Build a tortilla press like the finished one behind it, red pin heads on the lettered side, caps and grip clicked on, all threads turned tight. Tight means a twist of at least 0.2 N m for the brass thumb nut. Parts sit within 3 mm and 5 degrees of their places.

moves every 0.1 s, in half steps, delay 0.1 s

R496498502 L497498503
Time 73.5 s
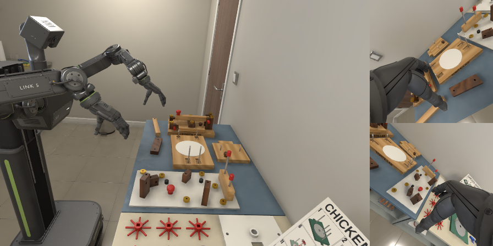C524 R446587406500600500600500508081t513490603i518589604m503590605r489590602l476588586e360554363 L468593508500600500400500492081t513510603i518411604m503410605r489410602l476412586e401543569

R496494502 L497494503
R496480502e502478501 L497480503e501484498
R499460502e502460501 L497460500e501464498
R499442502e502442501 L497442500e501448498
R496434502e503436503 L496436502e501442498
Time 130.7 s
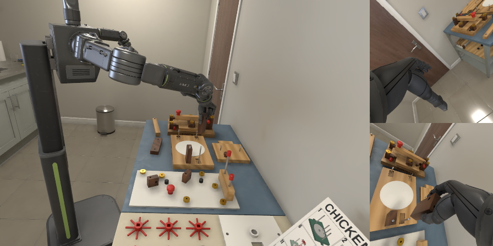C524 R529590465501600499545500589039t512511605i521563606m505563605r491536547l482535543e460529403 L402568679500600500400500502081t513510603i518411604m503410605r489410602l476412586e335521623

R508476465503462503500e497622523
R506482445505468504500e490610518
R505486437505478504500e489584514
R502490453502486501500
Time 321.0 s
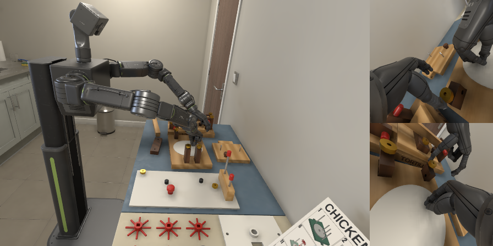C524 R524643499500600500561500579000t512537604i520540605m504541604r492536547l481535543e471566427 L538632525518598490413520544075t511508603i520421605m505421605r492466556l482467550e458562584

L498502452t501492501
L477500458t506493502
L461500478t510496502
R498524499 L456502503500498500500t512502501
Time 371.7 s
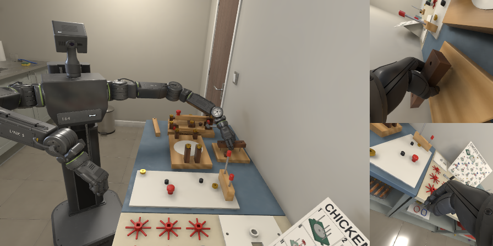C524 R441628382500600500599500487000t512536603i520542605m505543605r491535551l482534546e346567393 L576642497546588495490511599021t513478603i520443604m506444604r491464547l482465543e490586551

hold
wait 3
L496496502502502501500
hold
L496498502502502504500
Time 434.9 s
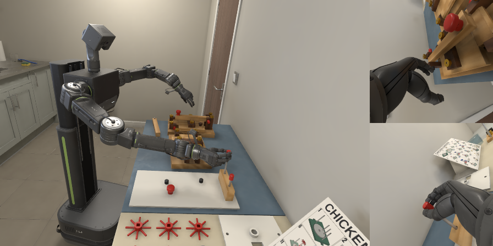C524 R555613432594500533533499406014t513523604i520549605m505549605r491534555l482533550e433603441 L518616591547581536439500579059t512497604i520426605m505425606r491466555l482467550e437580653

Ri498489496m500491495l501500498
Rr500500498
Rm500491496r500500498l500500498
hold
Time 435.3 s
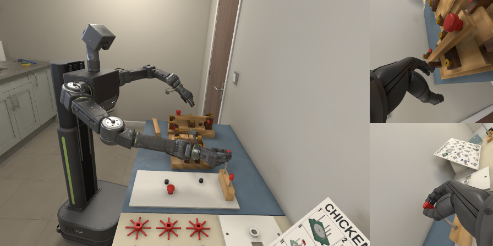C524 R555613432594500533533499406013t513524604i519549606m506549605r492534552l483533547e433603441 L518616591547581536439500579059t512497604i520426605m505425606r491466555l482467550e437580653

Rr500500498l500500498
R497486500 Lt500493501i500505500m500506500
R497466500r500500498l500501498 Lt500487501i500511500m500511500
R497444500 Lt500487501i500511500m500512500
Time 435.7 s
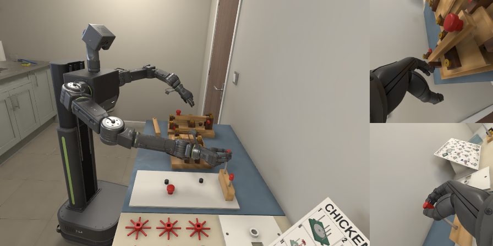C524 R556613433594500533533499406013t513524604i519549606m506549605r492533550l482533545e433603441 L518616591547581536439500579052t512493605i520429605m505428606r491466555l482467550e437580653

R496428499 Lt500490500i500512500m500512500
R492420504498496499500r500501499l500501499 Lt500496500i500505500m500506500
R484416507494492498500 Lt500496500i500504500m500504500
R471430520485484496500 Lt501491498i500505499m500505498
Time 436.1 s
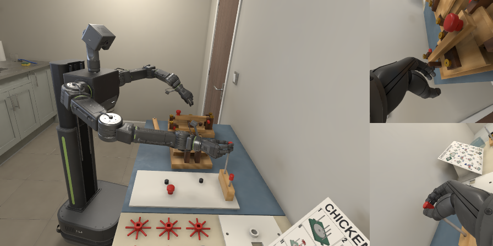C524 R555601433594500534534499406013t513524604i519549606m506549605r492534548l482534543e432597438 L518616591547581536439500579029t512482605i520441606m505441606r491466555l482467550e437580653

R451454532474472494500 Lt500498500i500502500m500501500
R435478545464462491500r500501499
R425490550458456489500 Lt500502500
R422496555456454487500
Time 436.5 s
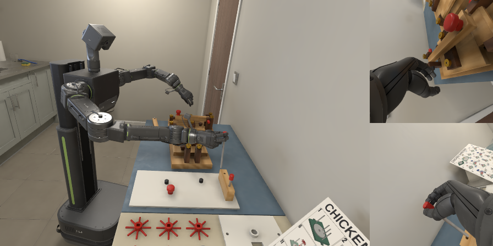C524 R548594439588503547547484413013t512524604i519549606m506549605r492535547l482535543e426594430 L518616591547581536439500579023t513479605i520443605m505443606r491466555l482467550e437580653

R422496558456452487500
R422496560453450488500
R423496559453452488500
R421498552452454489500
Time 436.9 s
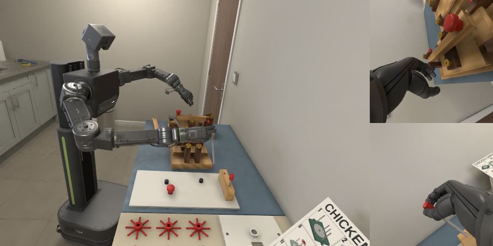C524 R536594450572512568566461436013t512524604i519549606m506549605r492535547l482535543e416601424 L518616591547581536439500579024t513479604i520443606m505442606r491466555l482467550e437580653

R420498548455456489500
R418496549456454487500
R420494556456454487500
R422494558455452486500
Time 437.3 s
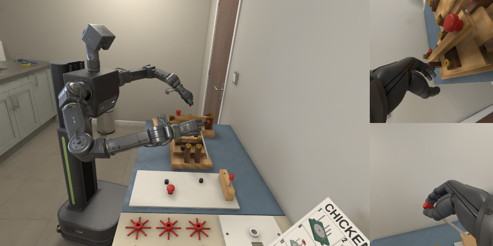C524 R523594459555528578576444466013t513524604i519549606m506549605r492535547l482535543e410616427 L518616591547581536439500579024t513479604i520443606m505442606r491466555l482467550e437580653

R423496559455452486500
R423496559455452489500
R422496560455452489500e499482489
R422496560455452489500 L493494489500502500500
